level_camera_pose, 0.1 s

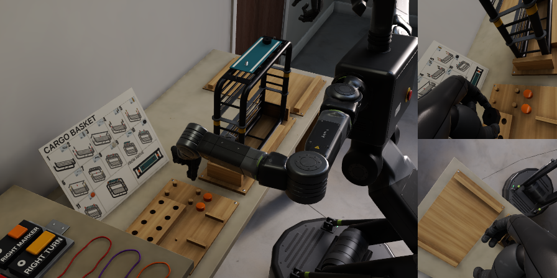R 349 788 1872, -70 61 37, 54 79 -29, 41, tips 15 19 124, 24 75 125, 6 75 125, -10 40 66, -21 39 60. L -48 978 1139, -1 100 0, 23 0 -97, 14, tips 15 -26 125, 15 -65 126, 7 -44 63, -10 -42 57, -22 -42 51. Base. Camera 1180, 0 60 80, 100 0 0
R587697718430561537554579471041t500500500i500500500m500500500r500500500l500500500 L488745535499600500523500403014t500500500i500500500m500500500r500500500l500500500 B500500500

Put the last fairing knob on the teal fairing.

R587697718430561537554579471042t500499500i500500501m500501500 L491734540500600500540500408000t501487497i501512497l501500500
